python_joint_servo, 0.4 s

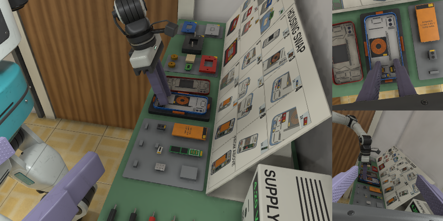R joints 15 49 19 115 -52 76 -58, 402 -206 303, 24 97 -7, 93 -21 29, 128. L joints 98 62 -105 127 -108 74 68, 439 245 33, 31 0 -95, 0 -100 0, 27. Torso joints 280. Camera 564 -354 533, -15 73 -67, 98 20 0
right.servo_j([0.270, 0.848, 0.326, 2.011, -0.914, 1.327, -1.020])
right.gripper.move(0.128)
left.servo_j([1.713, 1.074, -1.825, 2.208, -1.890, 1.300, 1.191])
left.gripper.move(0.027)
torso.move(0.280)

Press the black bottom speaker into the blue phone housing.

right.servo_j([0.272, 0.849, 0.324, 2.010, -0.915, 1.327, -1.019])
left.servo_j([1.715, 1.070, -1.822, 2.206, -1.881, 1.306, 1.190])
